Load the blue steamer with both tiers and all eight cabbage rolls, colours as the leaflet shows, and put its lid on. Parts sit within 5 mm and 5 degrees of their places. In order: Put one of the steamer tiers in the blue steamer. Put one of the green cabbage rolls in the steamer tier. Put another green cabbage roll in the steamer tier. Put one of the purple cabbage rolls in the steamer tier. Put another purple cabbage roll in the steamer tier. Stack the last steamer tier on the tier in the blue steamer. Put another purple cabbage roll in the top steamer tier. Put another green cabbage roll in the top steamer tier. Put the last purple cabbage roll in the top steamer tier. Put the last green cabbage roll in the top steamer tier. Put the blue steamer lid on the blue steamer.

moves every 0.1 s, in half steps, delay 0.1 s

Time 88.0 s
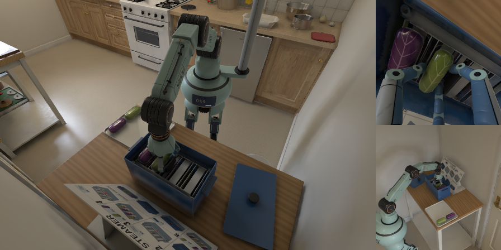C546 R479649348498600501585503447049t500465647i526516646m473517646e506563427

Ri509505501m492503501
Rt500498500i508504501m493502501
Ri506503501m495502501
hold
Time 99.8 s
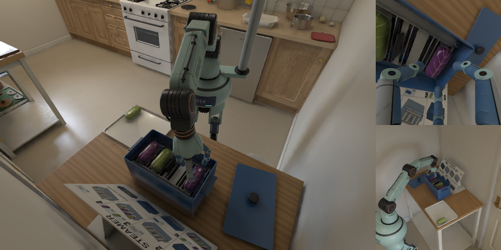C546 R504634334516597483581478446066t500459647i535521646m465520646e513561426

R444480585479542514500
R441488589477554512500
R441496587479560506500
R444498583482562499500
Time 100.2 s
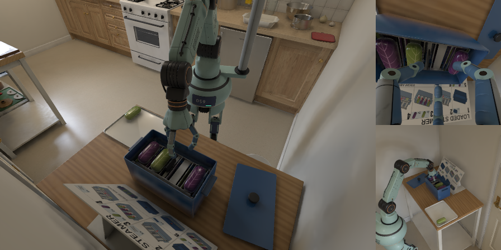C546 R492630351498594465560473425066t500459647i536521646m464520646e515538446

R447498578487562492500
R448498574493562484500
R449500570495562481500
R449500568495562481500
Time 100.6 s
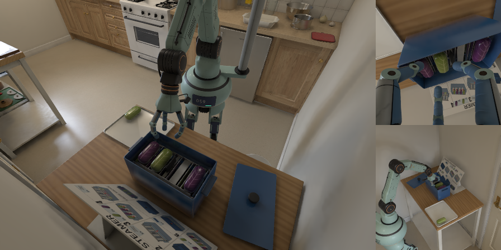C546 R480629368488591460518462409066t500459647i536521646m464520646e515529461

R451504566495562481500
R454508565496562479500
R454512563496562479500
R452516562493562480500
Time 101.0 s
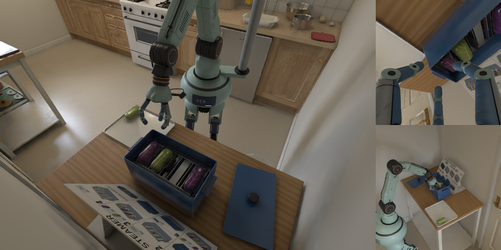C546 R469630382484591462470459414066t500459647i536521646m464520646e515525468

R452518562493562482500
R454518565493562482500
R454520565493562482500
R454524565493564482500
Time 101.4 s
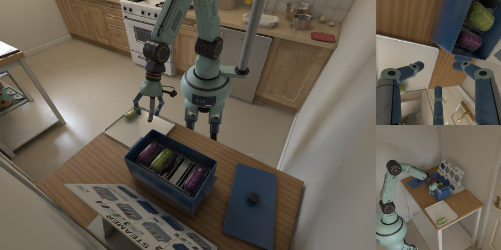C546 R459634396480592465429462441066t500459647i536521646m464520646e513524472

R452530564493562484500
R451534566493562484500
R449538570493562484500
R446542571495564483500
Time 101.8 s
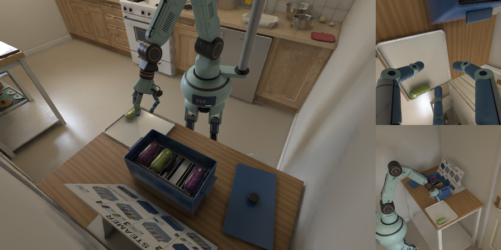C546 R449641410477592470406471482066t500459647i536521646m464520646e509524474

R444546575500562478500
R442546575507558475500
R442546575511554472500
R439548576516552468500
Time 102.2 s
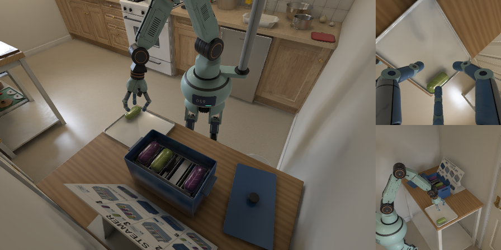C546 R437651427482596481404488526066t500459647i536521646m464520646e500527472

R442546573518542471500
R450542562516530477500
R463534548511518482500
R476526532508508487500
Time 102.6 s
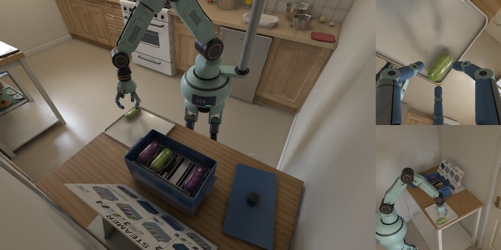C546 R425661442499600494415502552066t500459647i536521646m464520646e483536471

R487514518505502493500
hold
hold
hold
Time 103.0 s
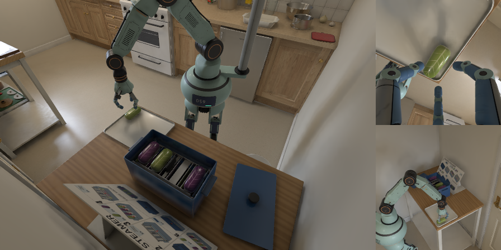C546 R423663445504600497416505554066t500459647i536521646m464520646e478540471

hold
hold
R502514498502504502500
R502528498502508502500
R502540498502508502500
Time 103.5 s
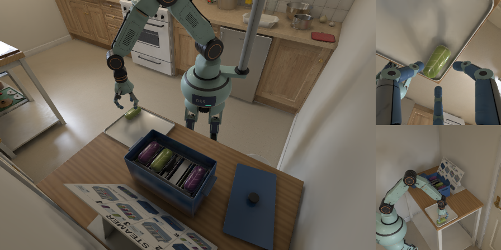C546 R423664445503600498416504554066t500459647i536521646m464520646e477540470

R500542500
R500536500500502500500
R500528500
R500522500
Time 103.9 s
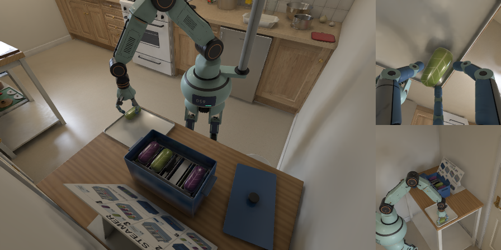C546 R423672445503600498418503558066t500459647i536521646m464520646e474544468

R500514500
R500508500
hold
hold
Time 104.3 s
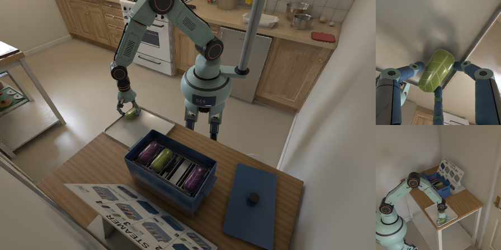C546 R424676445503600498419503558066t500459647i536521646m464521646e472546467

Rt500506500i495497500m505497500
Rt500512500i490494500m510494500
Rt500512500i490494500m510494500
Rt500501500i500499500m504498500
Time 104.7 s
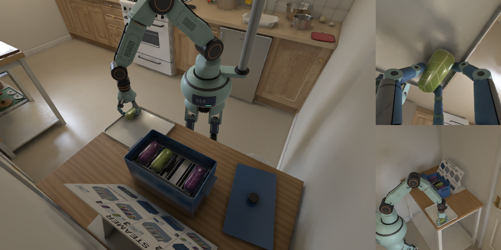C546 R424676445503600498419503558056t500464647i531518647m469519647e472546467

Rt500503498i499497498m501497498
Rt500504498i498496498m501496498
Rt500508498i495495499m503495499
hold
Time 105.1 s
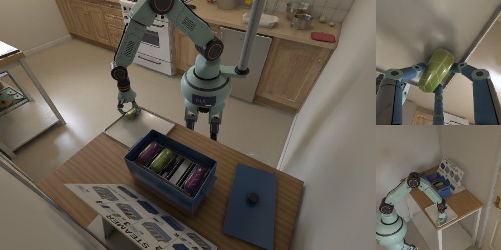C546 R424676445503600498419503558053t500464647i529517646m471517646e472546467

hold
hold
Rm503496499
R500496500
R500480500
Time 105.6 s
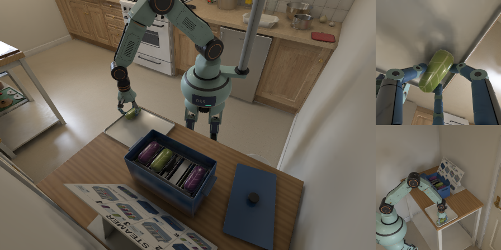C546 R424676445503600498419503558050t500466647i527516646m472517646e472546467

R502462498
R511444482497500508500
R525434464491500515500i499496499
R541432444486500520500
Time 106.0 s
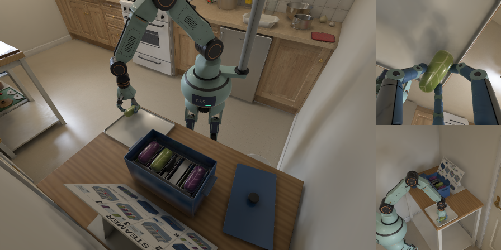C546 R424669444501600497418502558049t500467646i527516646m472516646e477541468

R549436432484500523500
R552440426481500525500
R552442426480498523500
R552444426479498516500m501496499
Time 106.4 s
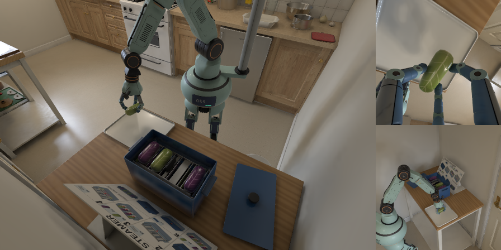C546 R434655429483598486419495558048t500467646i527515646m473516646e494531470

R552444424482498511500
R553442422485498505500
R551444424490498500500
R549446422492496497500
